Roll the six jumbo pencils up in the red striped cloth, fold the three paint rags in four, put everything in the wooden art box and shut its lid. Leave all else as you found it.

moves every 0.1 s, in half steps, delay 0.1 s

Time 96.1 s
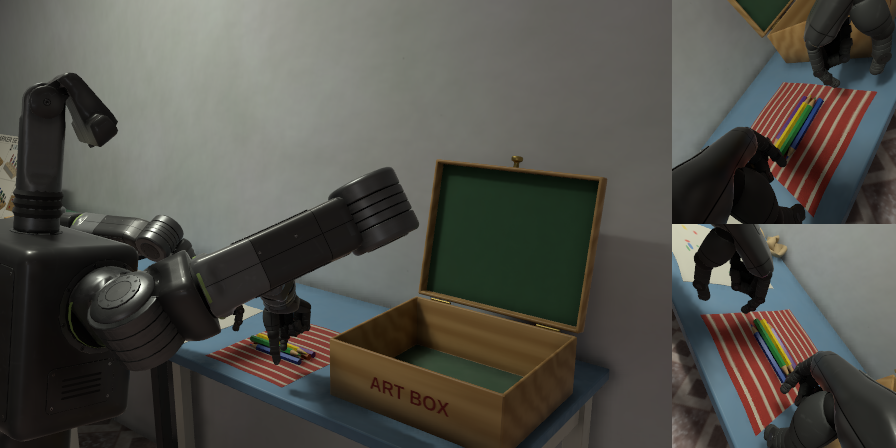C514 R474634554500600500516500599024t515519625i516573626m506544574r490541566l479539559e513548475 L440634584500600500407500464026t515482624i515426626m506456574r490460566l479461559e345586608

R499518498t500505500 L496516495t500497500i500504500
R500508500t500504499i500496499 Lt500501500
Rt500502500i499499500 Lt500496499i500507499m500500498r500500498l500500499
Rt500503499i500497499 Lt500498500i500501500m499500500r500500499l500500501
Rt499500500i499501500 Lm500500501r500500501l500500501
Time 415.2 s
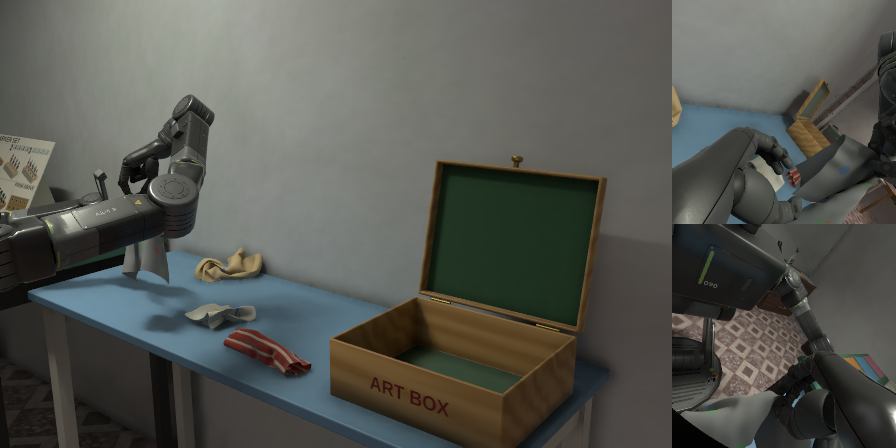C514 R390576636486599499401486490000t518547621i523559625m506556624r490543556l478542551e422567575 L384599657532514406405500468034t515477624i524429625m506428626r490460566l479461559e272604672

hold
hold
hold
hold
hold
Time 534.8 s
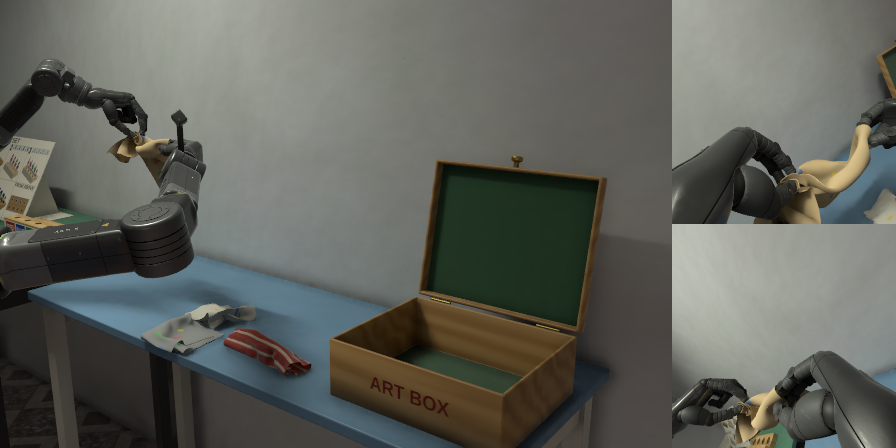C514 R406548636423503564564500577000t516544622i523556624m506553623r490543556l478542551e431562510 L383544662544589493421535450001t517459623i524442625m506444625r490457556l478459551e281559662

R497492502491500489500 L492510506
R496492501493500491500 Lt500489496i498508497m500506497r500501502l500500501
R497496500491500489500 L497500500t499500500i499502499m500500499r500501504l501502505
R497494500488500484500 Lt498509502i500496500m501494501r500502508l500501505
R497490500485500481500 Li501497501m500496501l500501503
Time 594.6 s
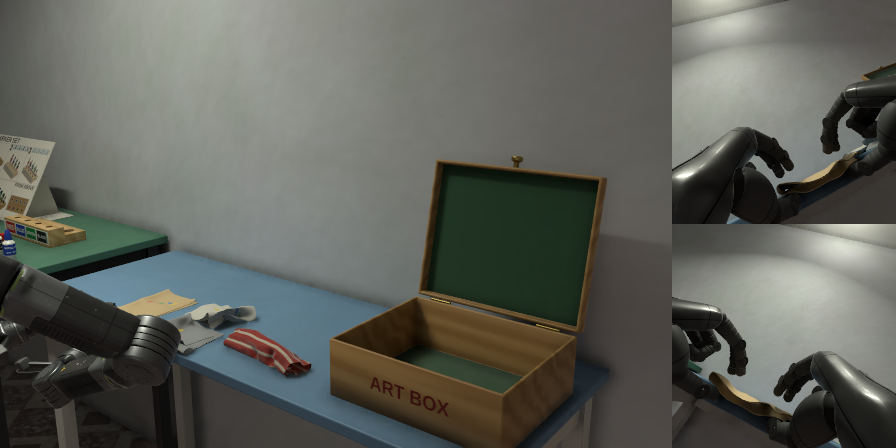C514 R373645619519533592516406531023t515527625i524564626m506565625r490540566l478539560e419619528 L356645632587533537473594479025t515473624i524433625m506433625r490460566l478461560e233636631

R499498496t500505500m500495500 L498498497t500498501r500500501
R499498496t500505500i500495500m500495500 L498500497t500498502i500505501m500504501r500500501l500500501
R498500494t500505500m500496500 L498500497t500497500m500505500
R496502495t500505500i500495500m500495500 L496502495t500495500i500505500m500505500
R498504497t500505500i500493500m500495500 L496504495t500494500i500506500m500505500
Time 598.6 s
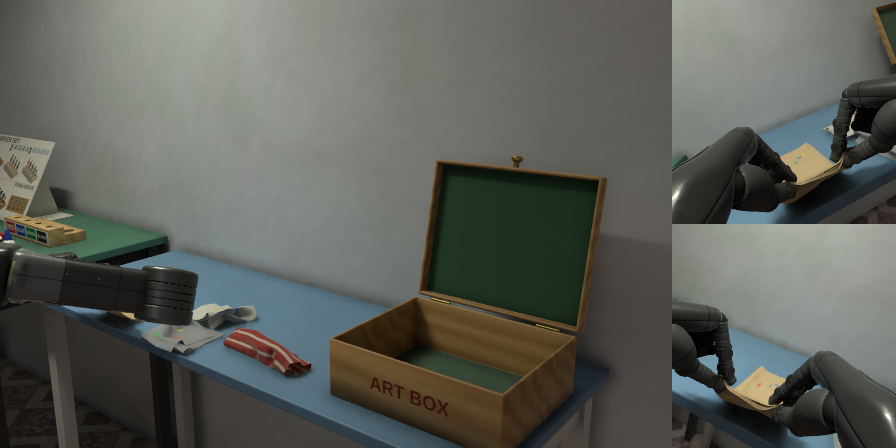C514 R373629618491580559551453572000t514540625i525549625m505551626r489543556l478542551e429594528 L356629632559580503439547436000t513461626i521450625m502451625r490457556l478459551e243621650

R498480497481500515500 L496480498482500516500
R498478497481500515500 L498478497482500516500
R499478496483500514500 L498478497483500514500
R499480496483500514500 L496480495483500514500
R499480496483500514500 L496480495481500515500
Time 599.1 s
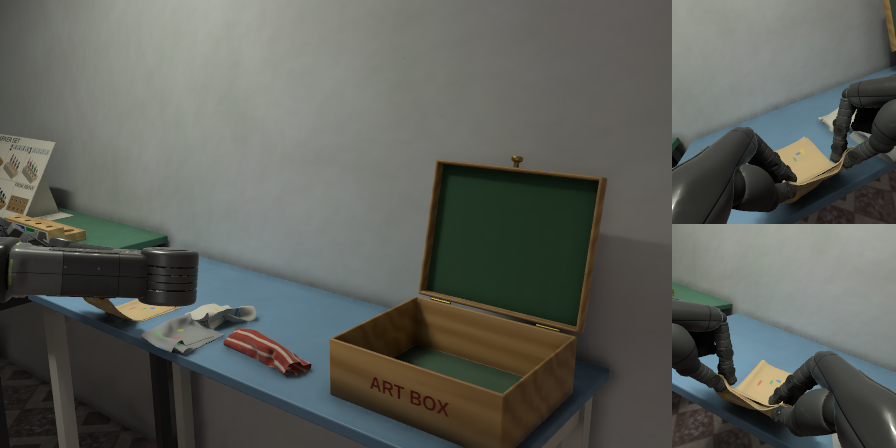C514 R372624617480587544556473578000t514540625i525550626m505551626r489543556l478542551e431584528 L355624631548587489434527430000t513461626i521450625m502451625r490457556l478459551e250614655

R496480495482500516500 L496480498482500516500
R496480495482498516500e502464499 L496478498484500515500
R496480495483500514500 L496480495484500515500
R497480492483500514500 L495480494483500514500
R494480492483500514500 L494480495483500514500
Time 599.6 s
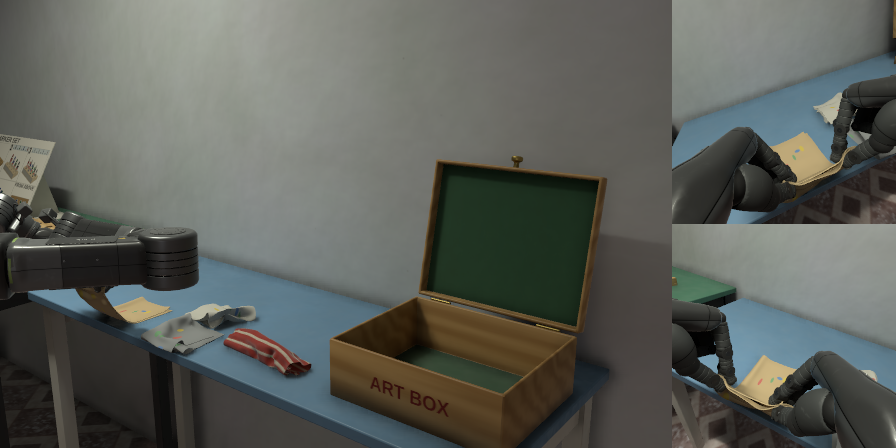C514 R371620616470590532558491581000t514540625i525550626m505551626r489543556l478542551e431578528 L354620630537590476432509427000t513461626i521450625m502451625r490457556l478459551e255610658

R495482494484500515500 L494482495484500515500
R495484494486500511500 L495484494485500514500e516478511
R498486494489500509500 L496488495487500510500
R496488495492498506500 L496490495492500506500
L496492498
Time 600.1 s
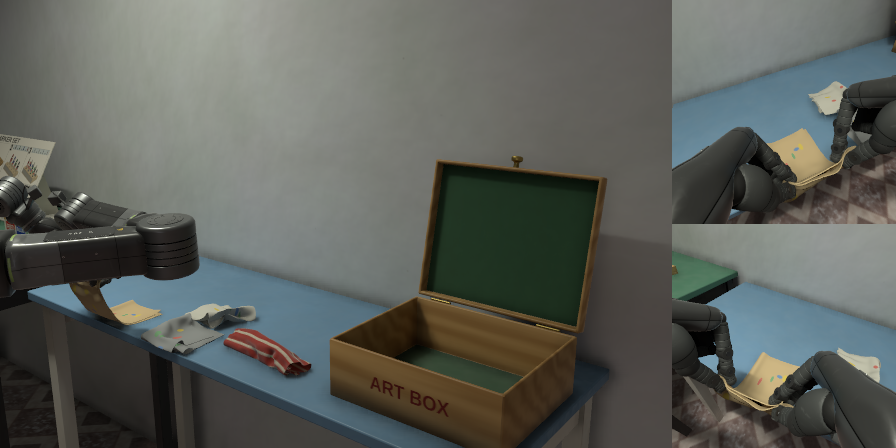C514 R369616614459589519558509581000t515540625i525550626m505551626r489543556l478542551e431573529 L353616628527589463432491427000t513461625i521450625m502451625r490457556l478459551e259605661

R499496498498500501500
hold
hold
R500498497
R499494496 L499496498498502501500
R498488494498500501500 L498490497500502503500
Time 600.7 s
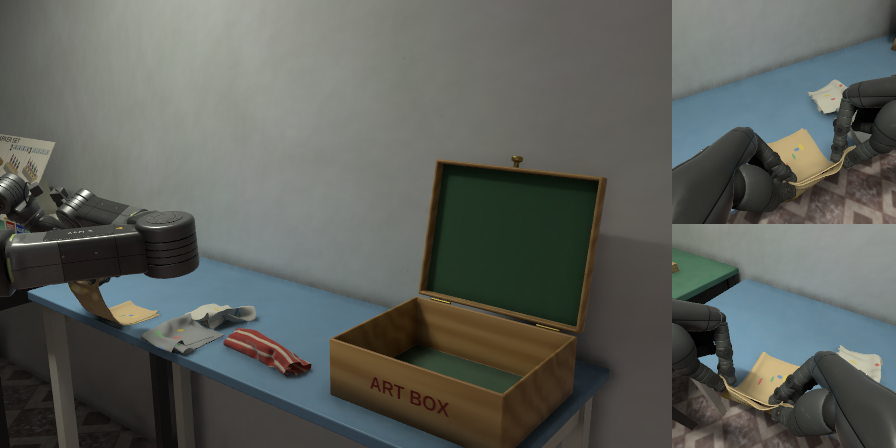C514 R369615614458589518558510581000t515540625i525550626m505551626r489543556l478542551e431572529 L352615628526589462432489428000t513461625i521450625m502451625r490457556l478459551e259605661

R498482494 L496482495
R497478492497500502500 L495478494498500501500
R498480494 L495478494498500501500
R498482497 L498482497
R501490502 L501490502
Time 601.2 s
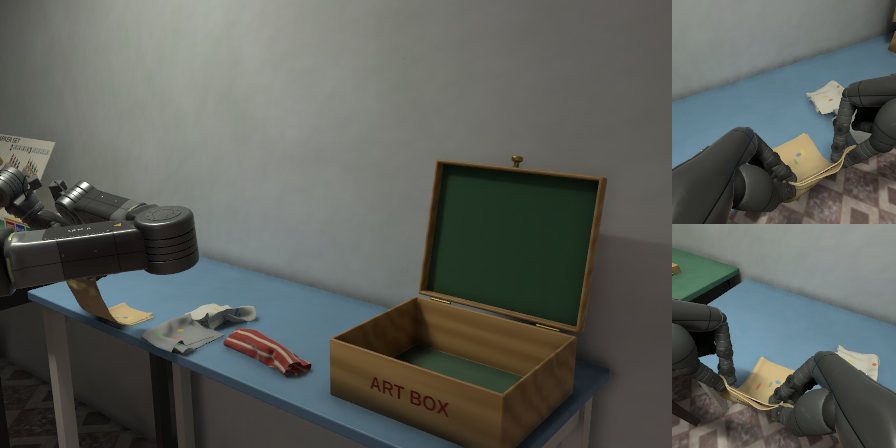C514 R368612613457589517558512581000t515540625i525550626m505551626r489543556l478542551e431570529 L352612627525589462432488428000t513461625i521450625m502451625r490457556l478459551e261603662

R508500507 L506500508
R513512513 L511512514498500501500
R516522518498500501500 L515522519497500502500
R519528521497500502500e499510506 L517528522497500502500
R520528522495500504500 L518528524497500502500
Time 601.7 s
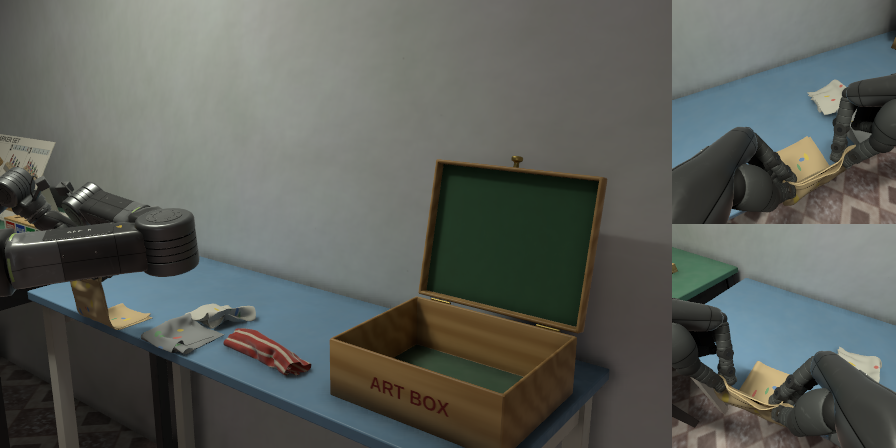C514 R372615617456589516557514581000t515540625i525550626m505551626r489543556l478542551e431572529 L355615631523589460432486428000t513461625i521450625m502451625r490457556l478459551e261604661

R520528522495500504500 L518528524497500502500
R519528521 L518528524497500502500
R520526522497500502500 L518528524497500502500
R520524522497500502500 L518524524495500504500
R519520521495500504500 L517520522
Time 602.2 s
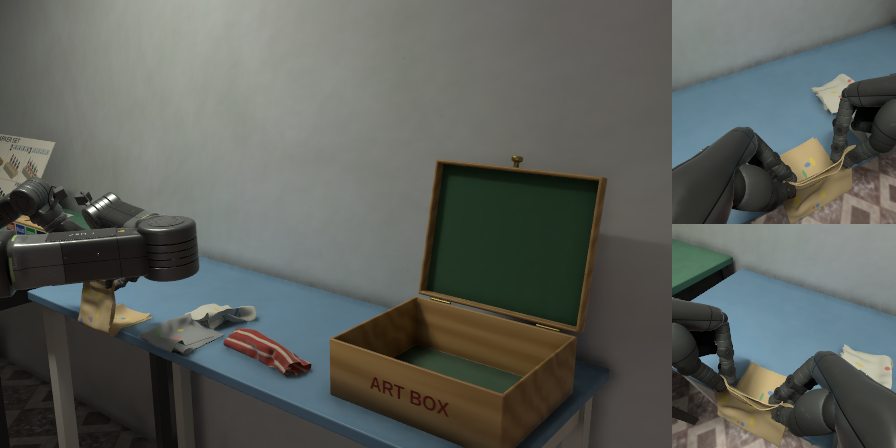C514 R376622623454588512557519580000t515540625i525550626m505551626r489543556l478542551e430575532 L360622637521588457432481429000t513461625i521450625m502451625r490457556l478459551e262607660

R515518516 L514516517497500502500
R513512513498500504500 L510512513
R509508508 L506508508498500501500
R505502504500500500500 L504504505
hold
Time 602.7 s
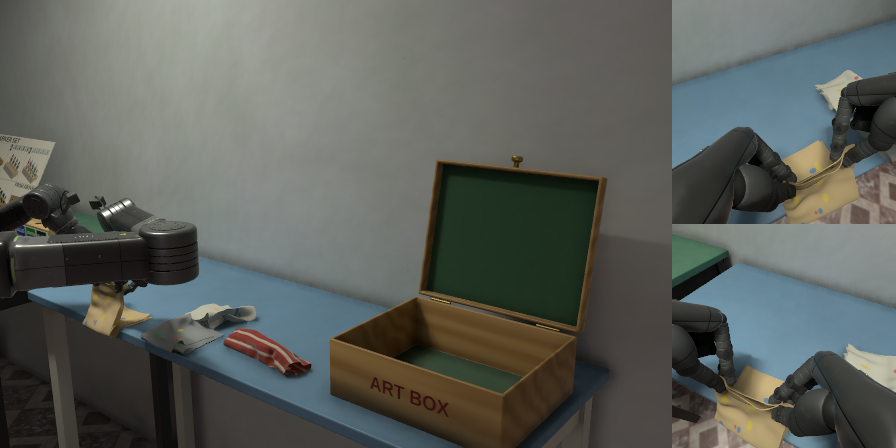C514 R379625626452587511556521580000t515540625i525550626m505551626r489543556l478542551e430577533 L362625640520587455432479430000t513461625i521450625m502451625r490457556l478459551e264608660

hold
hold
R503502500498500501500 L501500502498498501500
R505506504 L504504505
R509510508497500502500 L507510509498500504500
R510512513495500504500 L508514514496500505500
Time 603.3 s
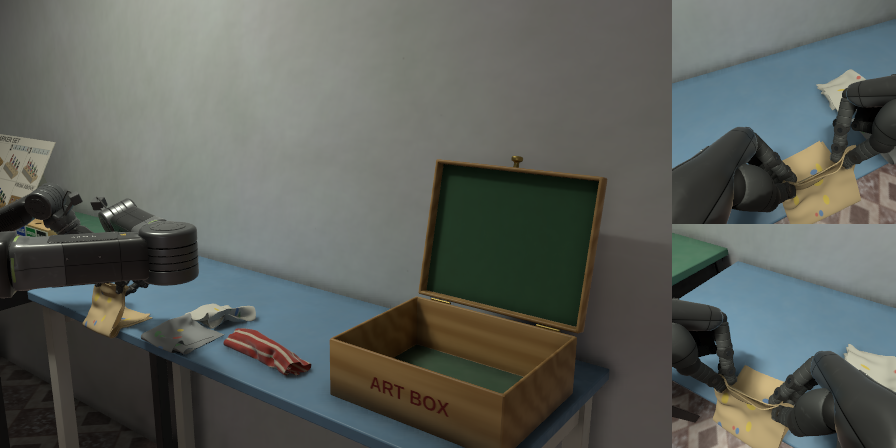C514 R380626627452587510556522580000t515540625i525550626m505551626r489543556l478542551e430578534 L363626640520587455433478429000t513461625i521450625m502451625r490457556l478459551e264608660

R511514514494500505500 L509514515494500505500
R511514511495500504500 L510514513495500504500
R511514511495500504500 L510514513495500504500
R511514511495500504500 L510514513495500504500
R511516511494500505500e495502514 L510516513494500505500
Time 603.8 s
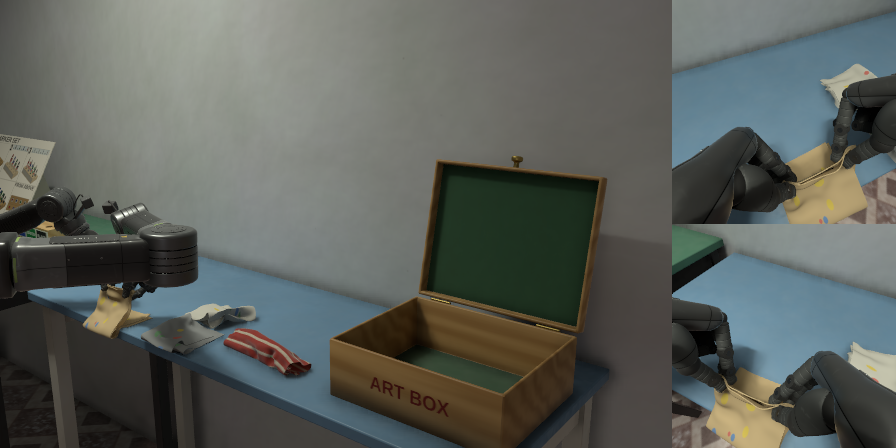C514 R382630630449586506555528579000t515540625i525550626m505551626r489543556l478542551e429580537 L366630644516586451434472430000t513461625i521450625m502451625r490457556l478459551e267609659

R510518510494500505500 L509518511494500505500
R510516510492502506500 L507518509493500508500
R509518508493500508500 L506520511493498508500
R509518508495500506500 L507518509494500505500
R509520508494500505500 L507518509494500505500
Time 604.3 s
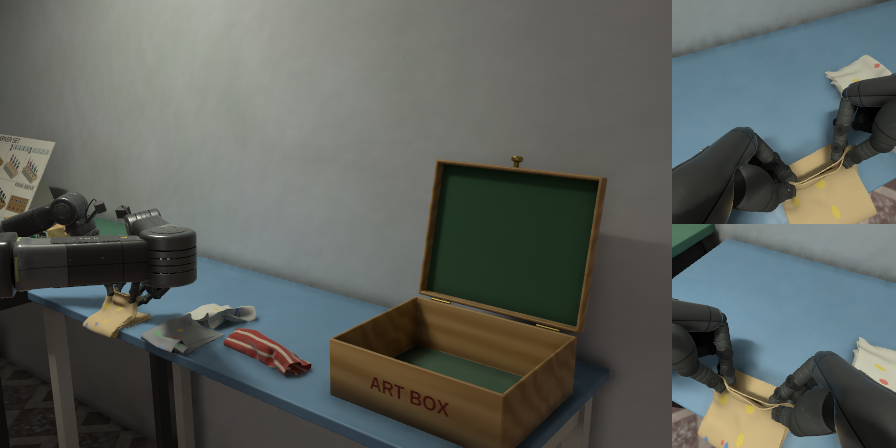C514 R385635633445583501554535577000t515540625i525550626m505551626r489543556l478542551e428581539 L368635647512583446436465432000t513461625i521450625m502451625r490457556l478459551e270610658

R508518507495500504500 L505516509495500504500
R505516506495500504500 L503516508495500504500
R504510505 L504512505
R504506502498500501500 L502508503498500501500
hold
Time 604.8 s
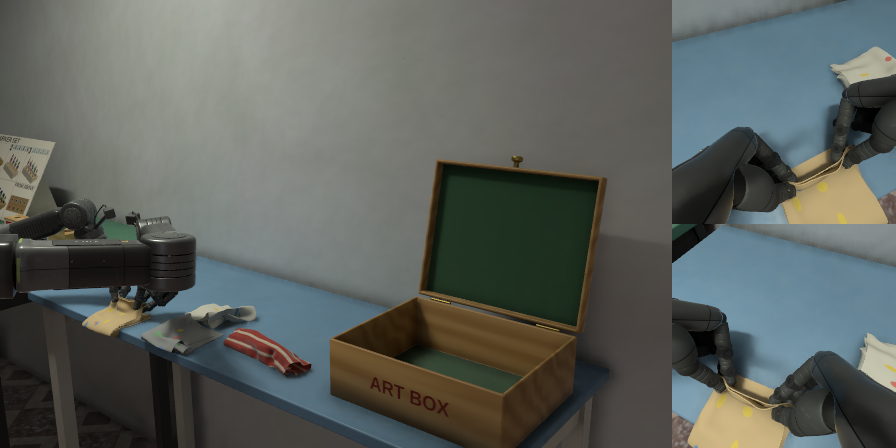C514 R386640635442581498553540575000t515540625i525550626m505551626r489543556l478542551e427584542 L370639649509581442437460434000t513461625i521450625m502451625r490457556l478459551e273611658

hold
hold
R500498500i495488495 L498498501
R501498502t502519492i496491496m500491495r500499502l500499501 L500496503t504479492i499510496m504507496r500501502l500501501
R502496503t501505497i498501499m501501498r501498507l501498505 L502496503t503494497i502498500m504499498r500501503l501502506
R505494504t501501499i499502500m501502499r501498506l501499506 L504494505t502497498i503495501m503497499r500502508l501502505
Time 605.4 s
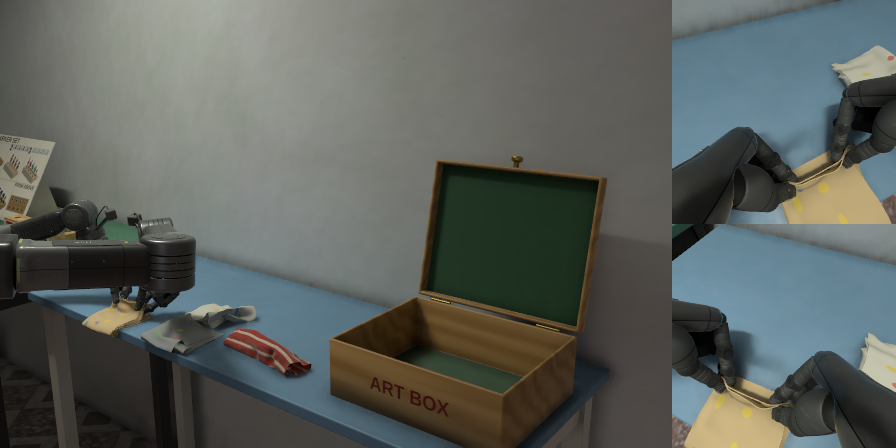C514 R387640636441581498552540575000t514540625i524551626m505551626r490542557l478541551e427584542 L370640649509581442437460434000t514461625i522450625m505450626r490458557l478459552e273611658

R504494505t500495499i500509500m501508499l501499507 L505496506t501504499i502491500m501492499r500501505
R505494506t500497500i500504499m500505500r500500502 L505494506t501499499i501494499m501497500l500500502
R503494508t500492500i500508499m500509500r500500502l500499503 L506494505t500505499i501488498m500493500r500500502
R505494506t500496501i500503500m500503501 L506494505t500502500i500496499m500498500l500500502
R503490508t500492500i500507500m500506500r500500502 L506490505t500508500i500494500m500493500r500500502
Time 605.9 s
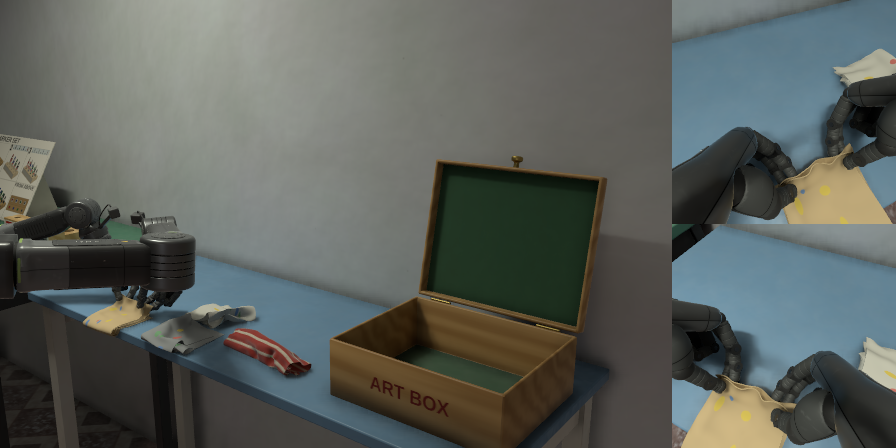C514 R388639637441581498552540575011t515534624i524560625m506561625r490540564l479539560e426584544 L371639651509581442437460434009t515464624i524439625m506441625r490459564l478461557e275611658

R505486506t500497500i500502500m500502500r500500502 L506484505t500505501i500498501m500496501r500500502l500500502
R502476506t500493500i500507500m500507500 L505474504t500509500i500493500m500491500
R502468503t500498500i500502500m500502500 L504468502t500503500i500498500m500497500
R500458500t500493500i500507500m500507500 L500458500t500507500i500494500m500494500
R498452497t500498500i500502500m500502500e501472502 L498452497t500502500i500498500m500498500
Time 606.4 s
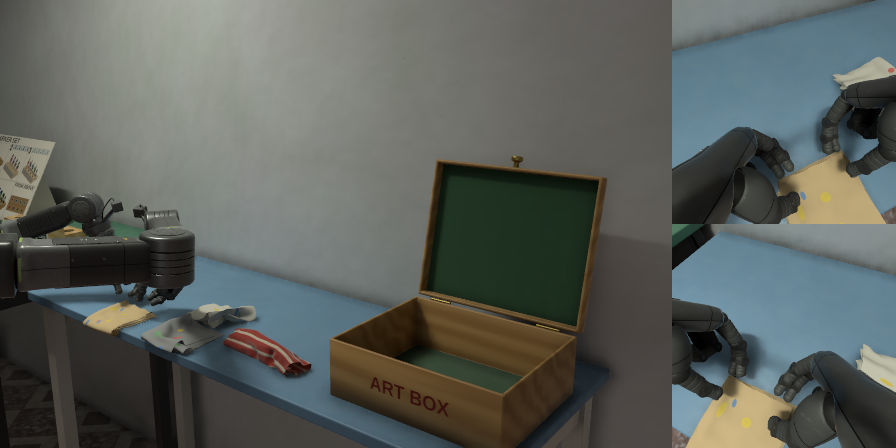C514 R389634639441581498552540575024t515527624i524567625m506567625r490540566l478539560e426582545 L373634652509581442437460434024t515473624i524434625m506433625r490459566l478461559e277608659

R493450491t500493500i500507500m500507500 L491450492t500507500i500493500m500493500
R490454487 L489456489t500506500
R493472488 L490470490e498482507
hold
R499496498
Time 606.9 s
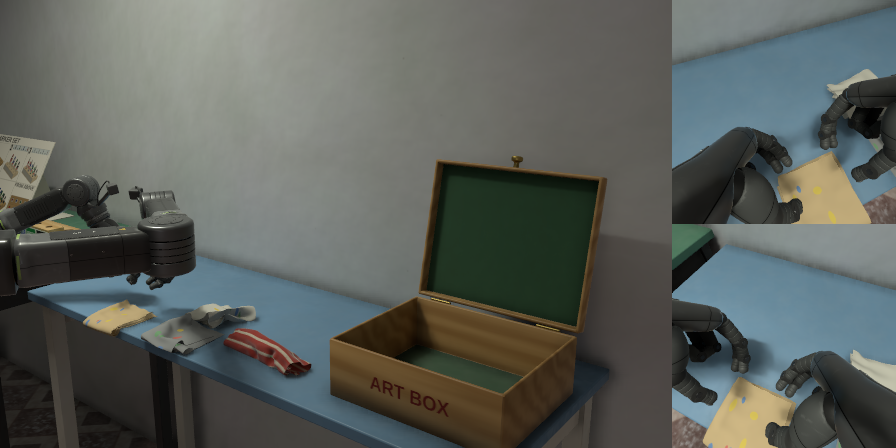C514 R388625637441581498553540575039t515520624i524574625m506574625r490540566l478539560e427577543 L371625651509581442437460434039t515480624i524426625m507426625r490459566l478461559e277604660

hold
hold
R499498498
hold
R498498497 L499498496
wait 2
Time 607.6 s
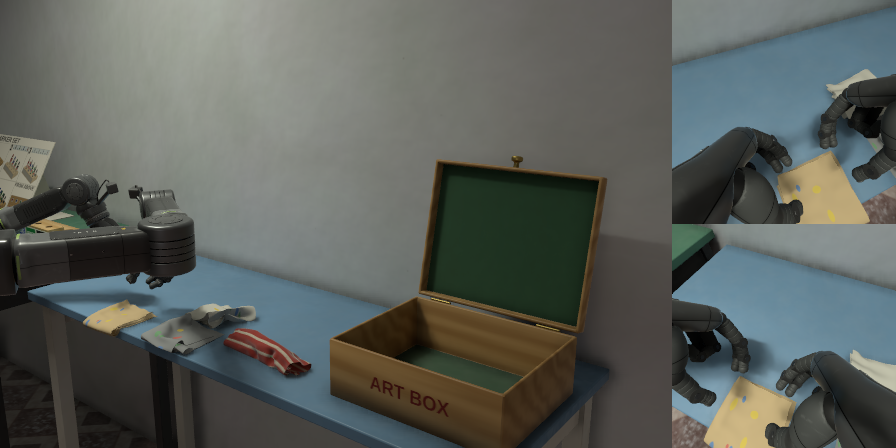C514 R388625637441581498552540575040t515520624i524574625m506574625r490540566l478539560e427577543 L371625651509581442437460434040t515481624i524426625m507426625r490459566l478461559e277604660

hold
B499496500
B495484500
B489469499
L504494489501500502500 B486458499
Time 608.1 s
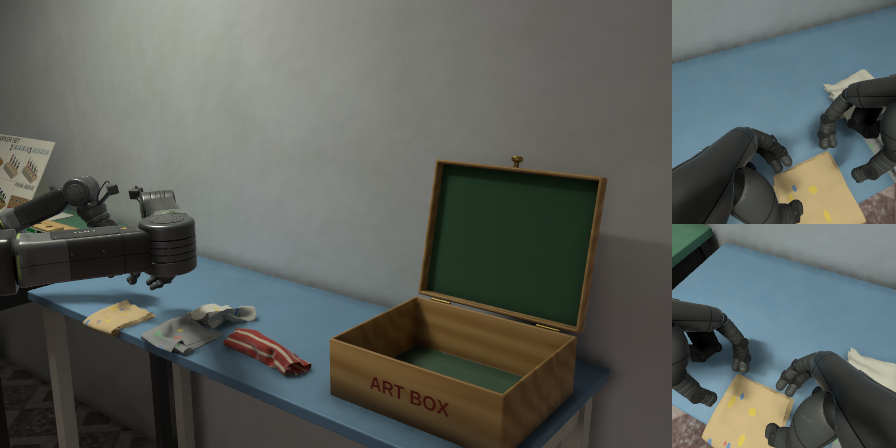C514 R390625633442581497552541575040t515520624i524574625m506574625r490540566l478539560e430577537 L374625646509581441437459434040t515481624i524426625m507426625r490459566l478461559e280604655

B485455499
B487460499
L495502506 B491474499
hold
hold
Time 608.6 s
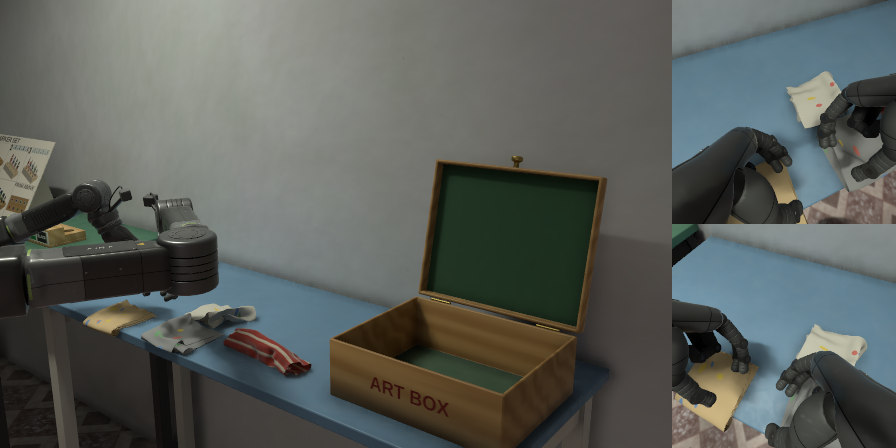C514 R402625616441581498553540575040t515520624i524574625m506574625r490540566l478539560e439577523 L385624629508581442437460434040t515481624i524426625m507426625r490459566l478461559e290604640

hold
hold
hold
R502496493500500500500
hold
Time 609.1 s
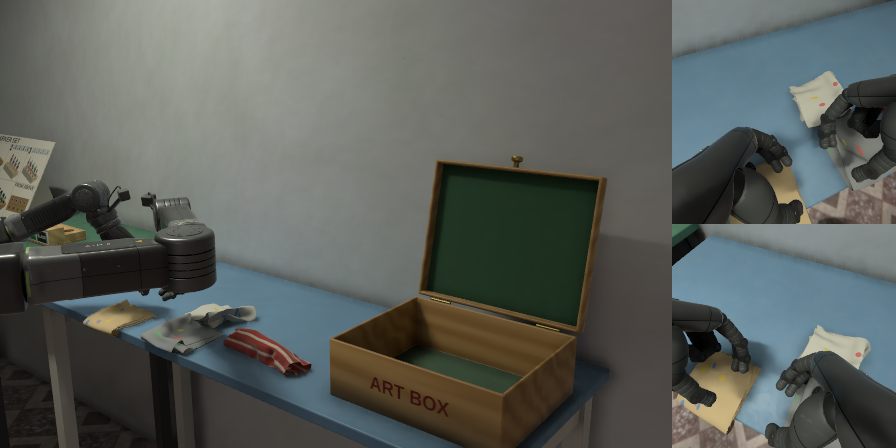C514 R401625617441581498553540575040t515520624i524574625m506574625r490540566l478539560e439577523 L384625630509581442437459434040t515481624i524426625m507426625r490459566l478461559e289604641

hold
R498498494504500495500t500499500 L493500498505500496500i500499500
R497498487508502491500t500498500i500501500m500501500 L488500494512498493500t500501500m500499500
R497500477513502485500 L480502490520498490500i500499500
R496500472517502479500t500498500i500502500m500502500 L476502488523498487500t500502500i500498500m500498500
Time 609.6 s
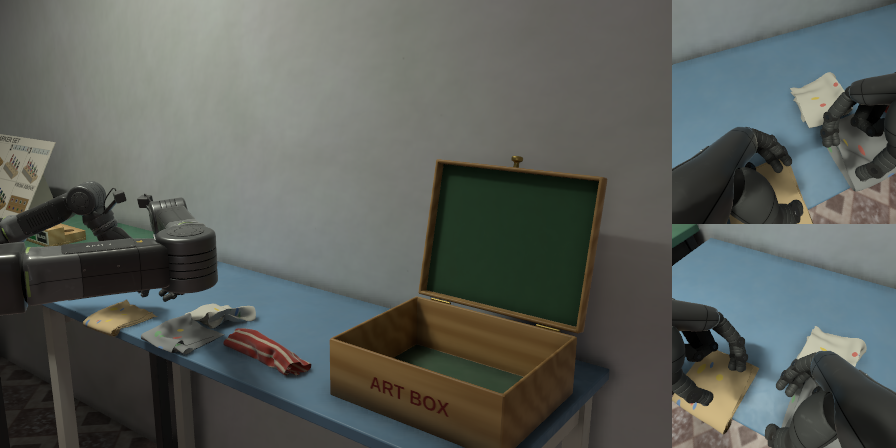C514 R401625616445583501555536576041t515519624i524575625m506575625r490540566l478539560e440576521 L383625630511584446436465432041t515481624i524425625m507425625r490459566l478461559e288604641

R497500470520502477500 L473504488523498484500
R497502470520502477500t500498500i500502500m500502500 L474504490525496483500m500498500
R497502470520502477500 L474506490526496485500
R495504471519504475500i500502500 L474504490526498485500t500501500i500499500
R495502471519504475500i500501500m500501500 L473504488526498485500
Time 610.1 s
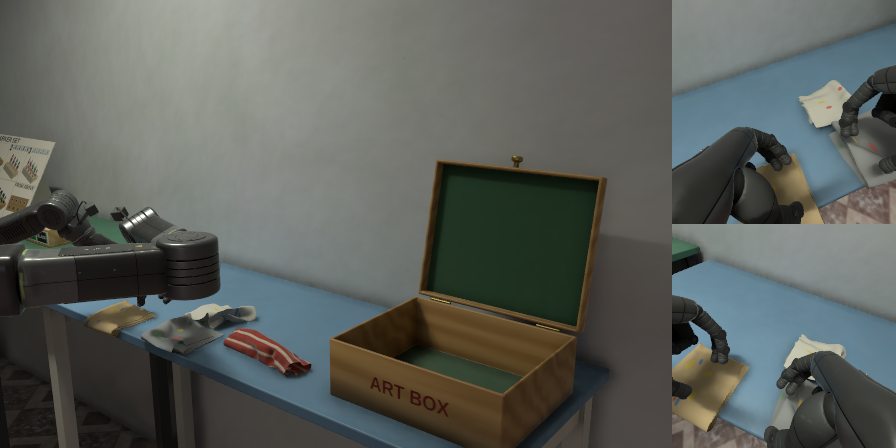C514 R401626608465592518562508578046t514516624i524577625m506577625r490540566l478539560e443577511 L376627628525591468435492425045t515483624i524423625m507423625r490459566l478461559e275608640

R495502471520502477500t501498500i500501500m500502500e504508476 L473506488526498485500t500502500i500498500m500499500
R497504470520502477500i500501500e503510478 L473506488526498485500
R497506470520502477500t500498500i500502500 L473508488526498485500t501502500i500498500m500498500
R495506471520502477500m500501500 L473506488526496485500
R493510472520502477500t500498500i500502500m500502500 L475510487526496485500t500502500i500498500m500498500
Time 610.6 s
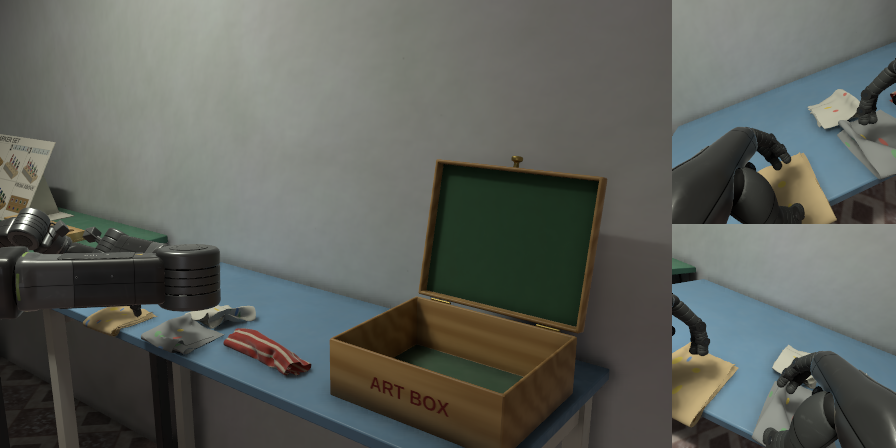C514 R401627603482592534562484577050t515514624i524579625m506579625r490540566l478539560e444579506 L371629627537592488437515424049t515485624i524421625m507421625r490459566l478461559e266611638

R492516471520504477500 L476512486526498485500
R492518471518504478500t500498500i500502500m500502500 L478516484526498485500t500503500i500498500m500498500
R491520472518502478500 L476518483526498485500t500502500
R491520472520502477500t500498500i500502500m500502500e494538492 L478520482526496485500t500502500i500498500m500498500e468526475
R491522472520502477500t500498500e492540493 L478520482528496483500t500502500e469526473
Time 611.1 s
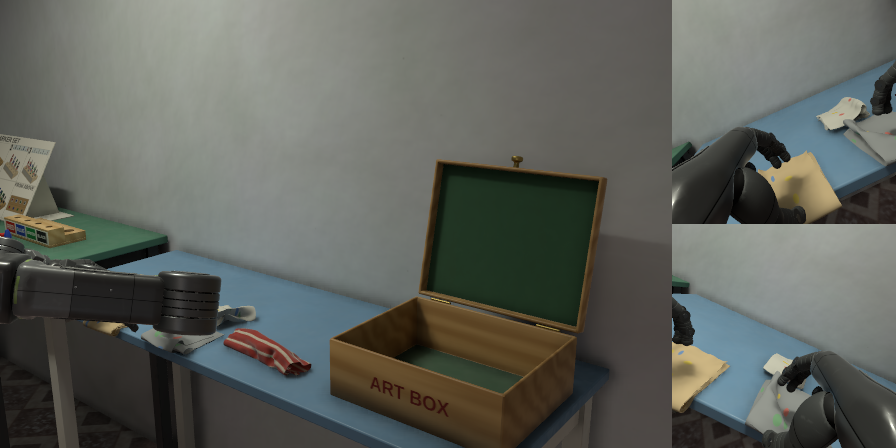C514 R400632595503586550558458570055t515512624i524582625m507582625r490540566l478539560e443590502 L365633623549586512443542430055t515488624i524418625m507418625r490459566l478461559e256618632

R491520472522502476500t500498500i500502500m500502500e492542493 L479520483528496483500t500502500i500498500m500498500
R492522473520502477500t500498500 L479522483526498485500t500502500i500498500m500498500
R492522473520504477500t500498500i500502500m500502500 L479520483526498485500t500502500i500498500m500498500
R492522473520504477500t500498500 L479522483526498485500t500502500i500498500m500498500
R492522473522504476500t500498500i500502500m500502500 L479522483528496483500t500502500
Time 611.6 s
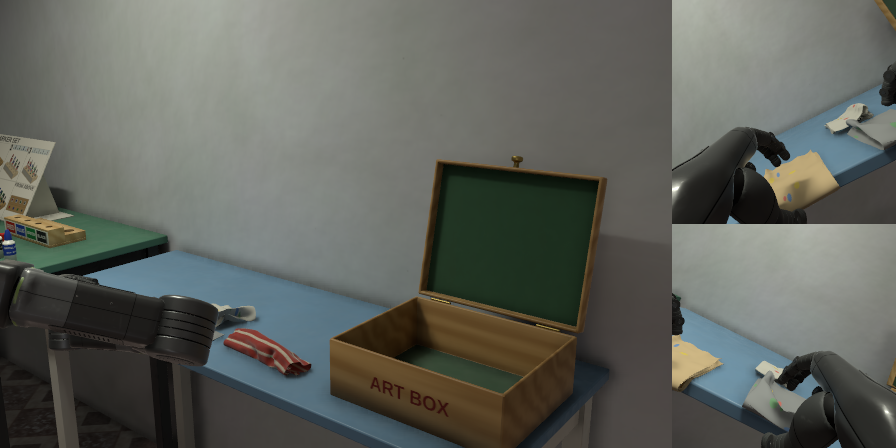C514 R399637590518575563550438560060t515509624i524584625m507584625r490540566l478539560e441599500 L361638620559575530451562439060t515491624i524416625m507416625r490459566l478461559e249623626

R492522476522502476500 L482522484528496483500
R492524481521504478500e484538502 L486520485526496482500i500499500m500499500
R492524483521504478500e482536509 L490520487525496483500t500501500
R491524485521504478500t500499500i500501500m500501500e482540509 L490522487524496482500i500499500m500498500
R491524485521504478500e478548497 L490522487525496483500
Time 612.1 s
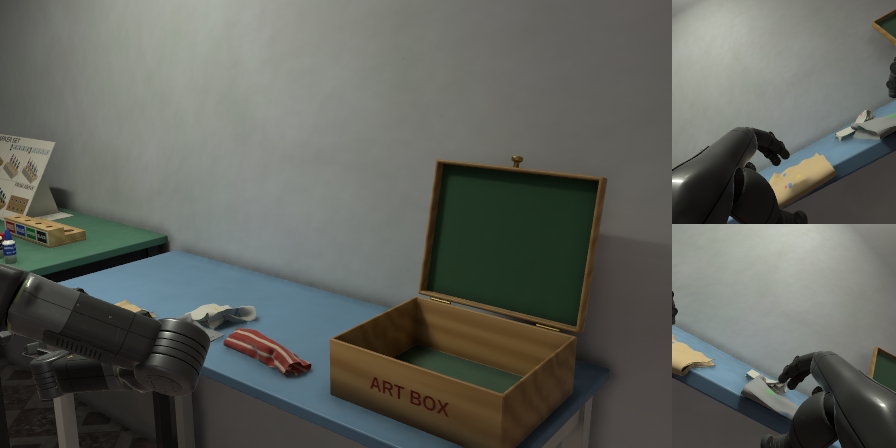C514 R398642585534557575537419545063t515508624i524586625m507586625r490540566l478539560e437609500 L357643618567558547463581454063t515492624i524414625m507414625r490459566l478461559e244630617

R491524485522504480500t500499500e475554487 L490522487526496482500t500501500i499499500
R492522486521504481500e471550479 L490518487523496484500
R493520488518502484500e474544480 L491518489519496485500i500499500
R494514489513502487500e480530488 L494512492514498489500
R497510492508502491500 L496510495511498491500
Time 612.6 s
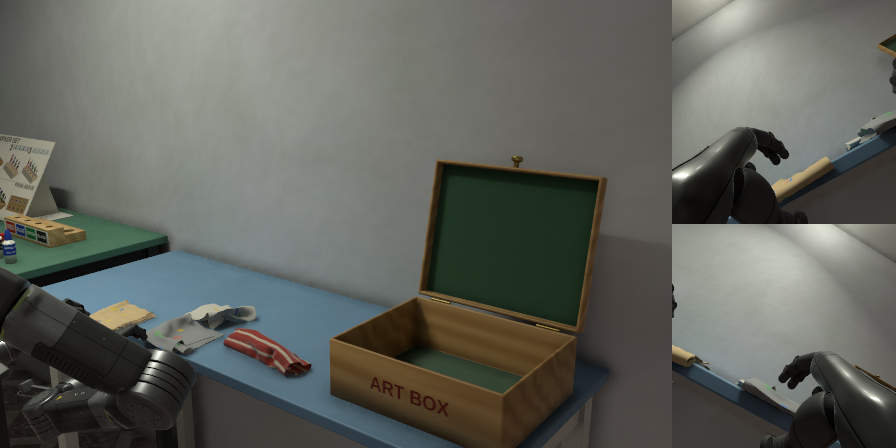C514 R396647582544537582524408529065t515507624i524587625m507587625r490540566l478539560e431621497 L355647615572538559476592470065t515493624i524413625m507413625r490459566l478461559e244635611

R498502497505502494500 L499502498
hold
hold
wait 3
R503500500 L500500503
hold
